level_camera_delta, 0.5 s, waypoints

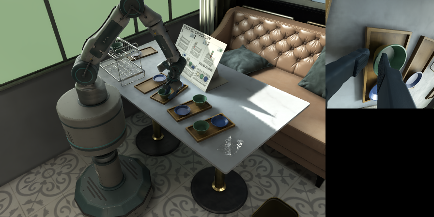R -39 923 1321, -26 91 33, -57 -42 71, 22. Base. Camera 1717, -4 62 79, 100 7 0

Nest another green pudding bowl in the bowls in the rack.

R500511499500500499478 B500500500
